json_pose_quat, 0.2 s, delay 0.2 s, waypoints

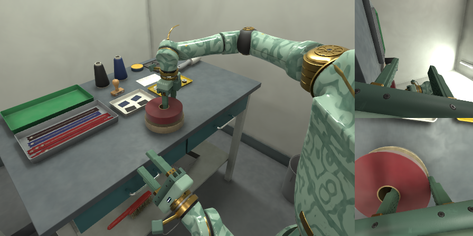R 500 -481 58, 1 -1 -100, -43 -90 1, 56. L 547 -115 115, 69 -65 32, -41 0 91, 60. Camera 466 270 556, 0 -80 -61, -100 0 0
{"right": {"position": [0.500, -0.481, 0.058], "rotation": [0.006, 0.975, -0.222, 0.005], "gripper": 0.056}, "left": {"position": [0.547, -0.115, 0.115], "rotation": [0.691, 0.565, 0.153, 0.424], "gripper": 0.060}}

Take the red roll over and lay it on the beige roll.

{"right": {"position": [0.499, -0.480, 0.052], "rotation": [0.006, 0.975, -0.223, 0.006], "gripper": 0.046}, "left": {"position": [0.546, -0.115, 0.115], "rotation": [0.693, 0.563, 0.157, 0.423]}}
